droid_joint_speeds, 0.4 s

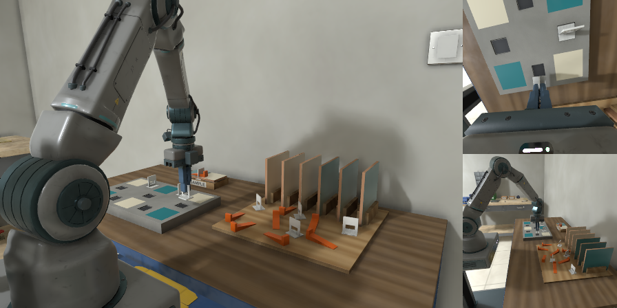R joints -5 30 22 109 -16 44 -47, 500 187 912, 0 0 -100, 99 -10 0, 2. Torso joints 504. Base. Camera -132 -457 1202, 78 59 -21, 60 -80 -2

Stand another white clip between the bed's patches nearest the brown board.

[-0.09, 0.12, 0.01, -0.05, -0.09, -0.04, -0.05, 1.00, 0.000, 0.000, 0.000, 0.000]
